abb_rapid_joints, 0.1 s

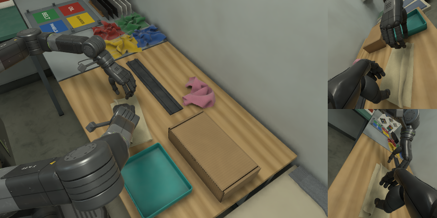R joints 129 36 -141 113 -37 14 136, 444 -78 79, 6 11 -99, 32 94 12, 38, tips 15 21 124, 21 73 125, 4 73 125, -13 73 122, -28 75 110. L joints 80 40 -73 97 86 -58 -9, 519 71 79, 3 -6 -100, -46 89 -7, 37, tips 15 -21 124, 21 -73 125, 4 -73 126, -13 -73 122, -28 -76 110. Torso joints 257. Base. Camera 261 -646 841, 36 55 -76, 84 -54 0
T_ROB_R: MoveAbsJ [129.5,36.1,-141.1,113.2,-37.3,13.9,136.4], vmax, fine, tool0;
T_ROB_R: g_MoveTo 37.6;
T_ROB_R: Set_thumb [15.0,20.5,124.2];
T_ROB_R: Set_index [21.1,73.0,125.4];
T_ROB_R: Set_middle [3.7,73.2,125.0];
T_ROB_R: Set_ring [-12.7,73.4,121.6];
T_ROB_R: Set_little [-27.5,75.3,109.6];
T_ROB_L: MoveAbsJ [80.1,39.5,-73.4,97.0,86.1,-58.1,-8.7], vmax, fine, tool0;
T_ROB_L: g_MoveTo 37.2;
T_ROB_L: Set_thumb [15.0,-20.9,124.4];
T_ROB_L: Set_index [21.3,-72.9,125.4];
T_ROB_L: Set_middle [3.9,-73.4,125.8];
T_ROB_L: Set_ring [-12.6,-73.5,121.6];
T_ROB_L: Set_little [-27.7,-75.9,109.5];
Set_torso [256.6];
Set_base [0.0,0.0,0.0];

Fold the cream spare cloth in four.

T_ROB_R: MoveAbsJ [128.5,33.6,-140.4,112.1,-37.4,13.8,136.2], vmax, fine, tool0;
T_ROB_R: g_MoveTo 38.1;
T_ROB_R: Set_thumb [15.0,20.4,124.2];
T_ROB_R: Set_middle [3.7,72.9,125.2];
T_ROB_R: Set_ring [-12.6,73.1,121.5];
T_ROB_R: Set_little [-27.5,75.2,109.6];
T_ROB_L: MoveAbsJ [80.6,36.0,-73.8,91.3,91.8,-59.1,-18.8], vmax, fine, tool0;
T_ROB_L: g_MoveTo 37.5;
T_ROB_L: Set_thumb [15.1,-21.0,124.5];
T_ROB_L: Set_index [21.3,-72.4,125.4];
T_ROB_L: Set_middle [3.9,-73.7,125.8];
T_ROB_L: Set_ring [-12.6,-73.0,121.6];
T_ROB_L: Set_little [-27.8,-75.6,109.5];
Set_base [0.2,0.1,0.0];
